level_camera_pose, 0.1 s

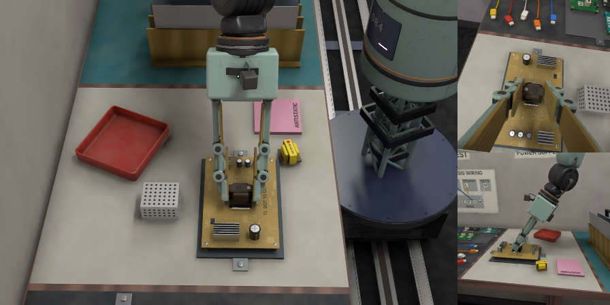R 22 879 687, 0 84 -55, -100 0 1, 42. Base. Camera 941, 0 75 66, 100 0 0
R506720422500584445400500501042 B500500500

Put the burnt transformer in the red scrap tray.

R506719422499584445400500501031
